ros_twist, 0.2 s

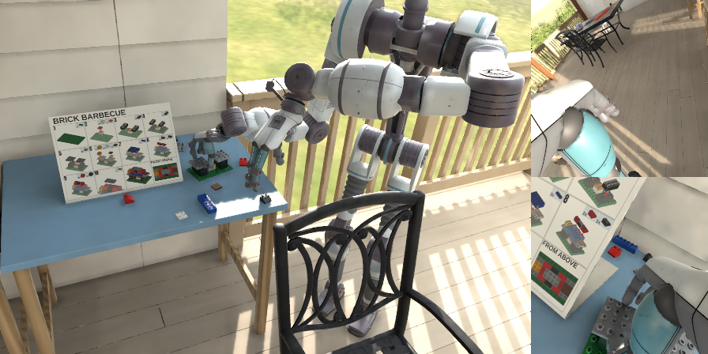R 396 -591 830, 19 -8 -98, -31 -95 2, 34, tips 25 21 137, 24 96 138, 9 56 79. L 682 -127 1127, 0 0 -100, -100 0 0, 119, tips 21 13 152, 30 -130 154, 6 -130 154. Base. Camera 1585 393 1803, -72 -42 -56, -54 84 7

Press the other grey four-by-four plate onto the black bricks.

right_twist: {linear: {x: 0.001, y: 0.001, z: 0.008}, angular: {x: 0.00, y: 0.00, z: 0.00}}
right_gripper: {position: 0.019}
right_thumb: {thumb_x: 0.000, thumb_y: -0.043, thumb_z: 0.010}
right_index: {index_x: -0.007, index_y: 0.040, index_z: 0.011}
right_middle: {middle_x: 0.000, middle_y: 0.000, middle_z: 0.000}
left_twist: {linear: {x: 0.000, y: 0.000, z: 0.000}, angular: {x: 0.00, y: 0.00, z: 0.00}}
left_gripper: {position: 0.119}
left_thumb: {thumb_x: 0.000, thumb_y: 0.000, thumb_z: 0.000}
left_index: {index_x: 0.000, index_y: 0.000, index_z: 0.000}
left_middle: {middle_x: 0.000, middle_y: 0.000, middle_z: 0.000}
cmd_vel: {linear: {x: 0.000, y: 0.000}, angular: {z: 0.00}}
